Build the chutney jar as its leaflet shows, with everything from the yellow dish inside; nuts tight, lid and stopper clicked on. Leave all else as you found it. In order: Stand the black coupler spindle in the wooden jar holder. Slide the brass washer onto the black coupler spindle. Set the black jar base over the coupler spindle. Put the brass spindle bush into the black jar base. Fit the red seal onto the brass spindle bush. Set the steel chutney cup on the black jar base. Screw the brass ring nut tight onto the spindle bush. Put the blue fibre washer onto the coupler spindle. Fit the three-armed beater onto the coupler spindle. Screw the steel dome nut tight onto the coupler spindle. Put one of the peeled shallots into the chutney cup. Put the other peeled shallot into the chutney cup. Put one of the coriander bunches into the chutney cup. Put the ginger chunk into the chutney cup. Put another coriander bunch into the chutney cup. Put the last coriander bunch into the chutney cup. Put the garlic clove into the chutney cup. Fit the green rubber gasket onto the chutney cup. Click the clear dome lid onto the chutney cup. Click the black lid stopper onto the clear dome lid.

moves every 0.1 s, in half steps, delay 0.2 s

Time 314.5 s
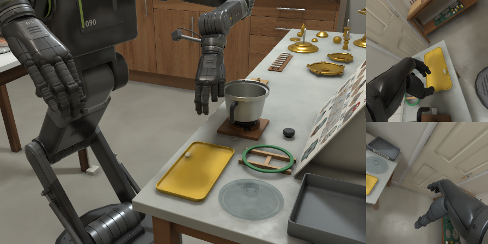C527 R444566403499600500576500435096t515488623i521606624m504606625r487607622l472604602e356551427 L507615488500600500520500598036t515479624i524428626m506428625r490460565l478461560e544563581

L473554473497510500500e487524462
L489538489497506500500e490520484
L496526499
L501512501
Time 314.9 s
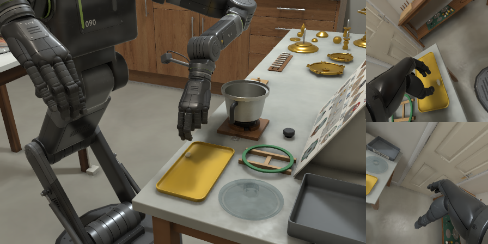C527 R444566403500600500576500435096t515488623i521606624m504606625r487607622l472604602e356552427 L499627479500600500529500596036t515479624i524428626m506428625r490460566l478461560e542569572

hold
hold
hold
hold
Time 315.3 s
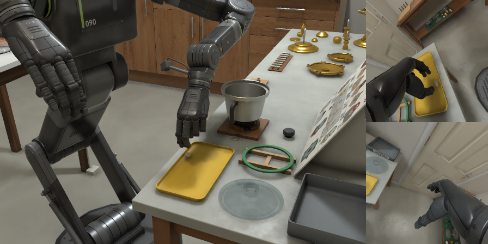C527 R444566403500600500576500435096t515488623i521606624m504606625r487607622l472604602e356551427 L499630479500600500529500596036t515479624i524428626m506428625r490460566l478461560e541570572

hold
L501498504
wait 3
L500508503
L500518503
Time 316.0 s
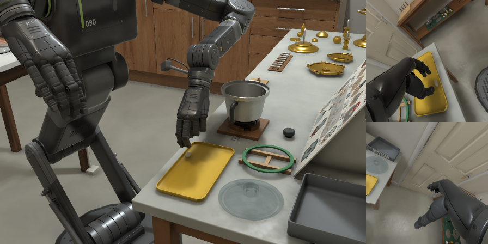C527 R444566403500600500576500435096t515488623i521606624m504606625r487607622l472604602e356551427 L499630479500600500529500596036t515479624i524428626m506428625r490460566l478461560e541570572

L501530504
L503536503
L501538501
L500534500
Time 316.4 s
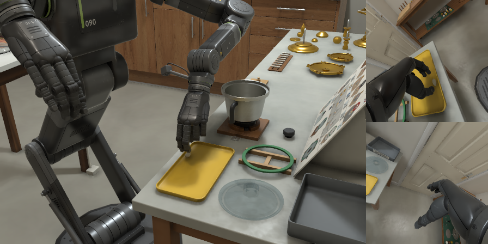C527 R444566403500600500576500435096t515488623i521606624m504606625r487607622l472604602e356551427 L499635480500600500529500596036t515479624i524428626m506428625r490460566l478461560e540573572

L500524500
L500514503
hold
hold
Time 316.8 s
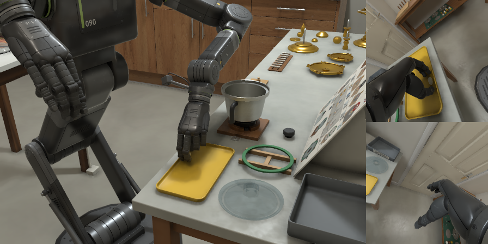C527 R444566403500600500576500435096t515488623i521606624m504606625r487607622l472604602e356551427 L499641479500600500530500596036t515479624i524428626m506428625r490460566l478461560e539575572

Li499500499
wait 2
Lt500495500i500504500m500505500
hold
Lm500505500
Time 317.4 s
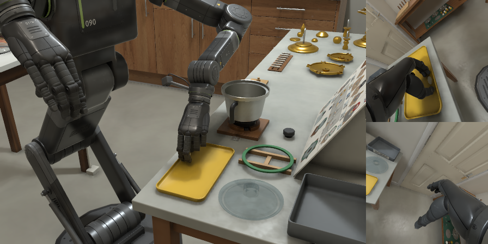C527 R444566403500600500576500435096t515488623i521606624m504606625r487607622l472604602e356551427 L499641480500600500529500596035t515478624i523428625m506428625r490460566l478461560e539575572

Lt500496500i500504500m500505500
Lt500496500i500504500m500505500
Lt500496500i500504500m500505500
Lt500496500i500504500m500505500
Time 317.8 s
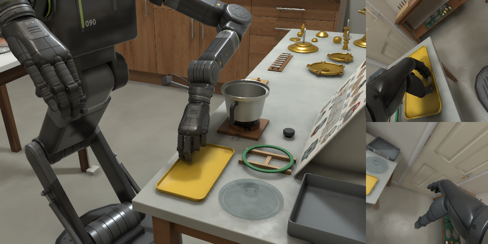C527 R444566403500600500576500435096t515488623i521606624m504606625r487607622l472604602e356551427 L499641480500600500529500596023t515473624i523434625m506435625r490460566l478461560e539575572

Lt500496500i500504500m500505500
Lt500501500i500499500m500505500
L501500501t500501500i500499500m500505500
Lm500505500
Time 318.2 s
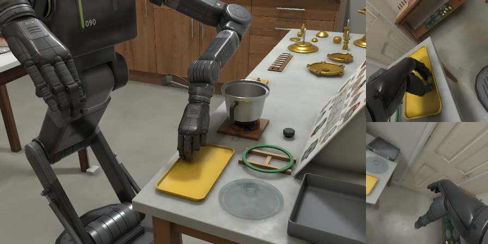C527 R444566403500600500576500435096t515488623i521606624m504606625r487607622l472604602e356551427 L499641480500600500529500596017t515470625i524436626m506442625r490460566l478461560e539575572

Lm500505500
Lt500498500
Lt501494499i500503500m500501499l501500499
Lt501489498i499506499m500503498r500500497l501500497
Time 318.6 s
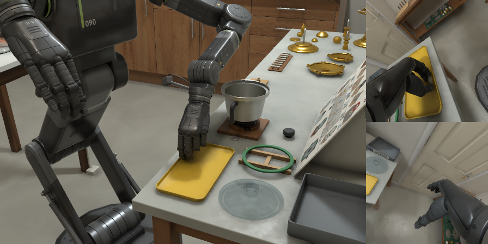C527 R444566403500600500576500435096t515488623i521606624m504606625r487607622l472604602e356551427 L499641479500600500529500596015t515471625i524435625m506447626r490460566l478461560e539575572

Lt501487496i499507498m500504497
Lt501489497i499507498r500500497
Lt501493498m500501500r500500497l501500497
Lt502496499m500499501
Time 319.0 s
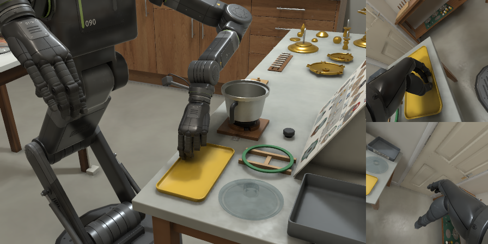C527 R444566403500600500576500435096t515488623i521606624m504606625r487607622l472604602e356551427 L499641479500600500529500596008t514467624i524436626m506450623r490460563l479461557e539575572

Lr500500497
Li499507498r500499498l500499499
hold
hold
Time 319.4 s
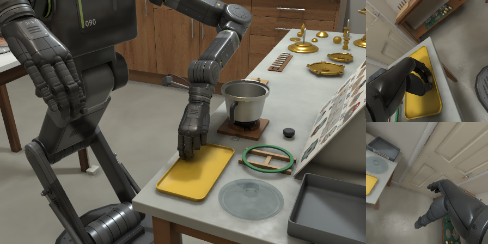C527 R444566403500600500576500435096t515488623i521606624m504606625r487607622l472604602e356551427 L499641479500600500529500596009t515467624i524436626m506450624r490460560l479461555e539575572

Lt501497499i499503499
Lt500499500i500499500r500501500l500501500
Lt500501500m500499500
Lt500502500i500498500m500498500
Lt500502500i500498500m500497500
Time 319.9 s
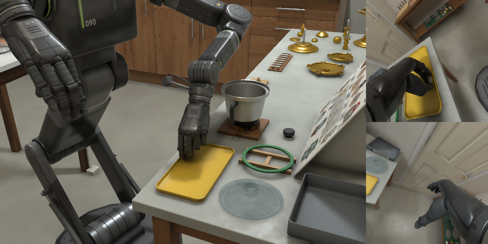C527 R444566403500600500576500435096t515488623i521606624m504606625r487607622l472604602e356551427 L499641479500600500529500596011t514468624i524435626m506450624r491459560l479461554e539575572

Lt500503500i500497500m500496500
Lt501509500i500491500m500486501r500500502l501500502
Lt501513500i500488500m500482501l500500502
Lt501512500i500489499m500485501
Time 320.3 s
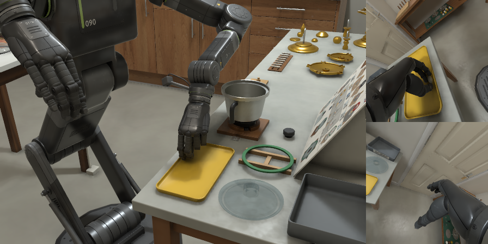C527 R444566403500600500576500435096t515488623i521606624m504606625r487607622l472604602e356551427 L499641480500600500529500596016t514470624i524433625m506446624r491460560l479461554e539575572

Lt500505500i499493500m500492501r500500502l500500502
Lt500498500i500498500
Lt500496500i500504500r499500502
Lt500496500r499500503l500500503
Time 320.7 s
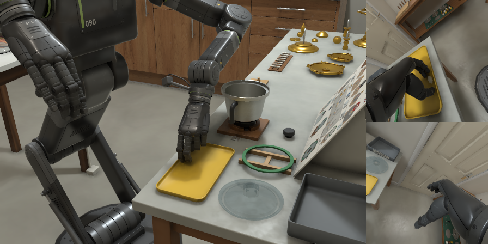C527 R444566403500600500576500435096t515488623i521606624m504606625r487607622l472604602e356551427 L499641479500600500529500596042t515482624i523421625m506430625r491460562l479461557e539575572

Li500505500
Li500504500
Lt500498500i500500501m500501500l500499500
Lt500493499i500502500m500503499r500499499l500499498
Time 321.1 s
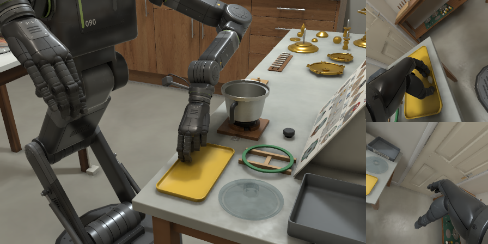C527 R444566403500600500576500435096t515488623i521606624m504606625r487607622l472604602e356551427 L499641479500600500529500596036t515479624i524426625m506429625r490460566l479461560e539575572

Lt501489498i499504499m500505498r500500497l501500497
L497498503t500490498m500504499l501499497
L492498506t499505501i500501500m500497501r500500502l500500501
L490498504r500500502l500500502
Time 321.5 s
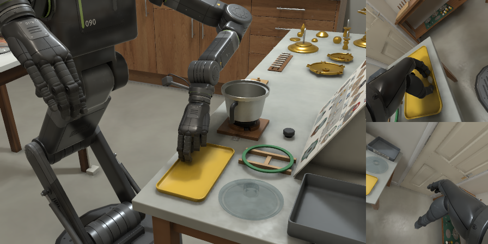C527 R444566403500600500576500435096t515488623i521606624m504606625r487607622l472604602e356551427 L499641479500600500529500596025t516471623i523429625m506433624r490460564l479461558e539576572

Li501498501
Lr500500501
hold
hold
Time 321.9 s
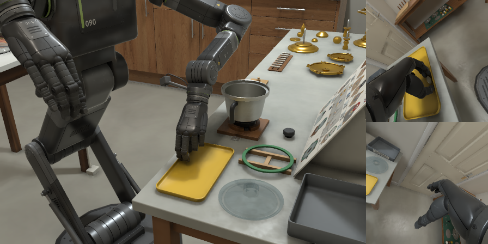C527 R444566403500600500576500435096t515488623i521606624m504606625r487607622l472604602e356551427 L498641480500600500529500596033t514477624i524429625m506429625r490460566l478461559e539576572

Lt501495500i500505500m500505500
hold
Li500505500m500505500
Lt500496500i500506500m500505500
Lt500496500m500505500
Lt500496500i500506500m500505500
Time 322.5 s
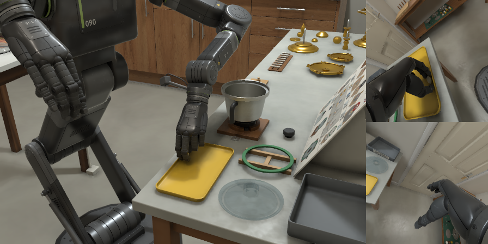C527 R444566403500600500576500435096t515488623i521606624m504606625r487607622l472604602e356551427 L498641480500600500529500596024t515473624i524433626m506434625r490460566l478461559e539576572

Lt500496500i500506500m500505500
Lt500501500i500506500m500505500
Lt500499499i500502499m500501499
Lt500494498i499503498m500502498r500500499
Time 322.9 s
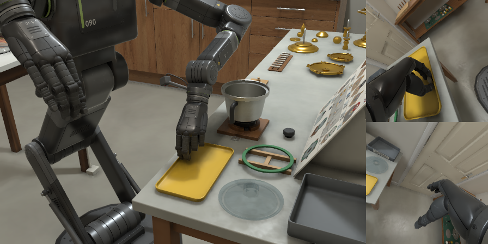C527 R444566403500600500576500435096t515488623i521606624m504606625r487607622l472604602e356551427 L498641480500600500529500596016t515470625i524439626m506440626r490460566l478461559e539576572

Lt501488497i499503498m500502498r500500497l500500498
Lt501486496i499505498m500504498l501500497
Lt501488497r500500497
Lt500490497m500505498r500500497l501499497
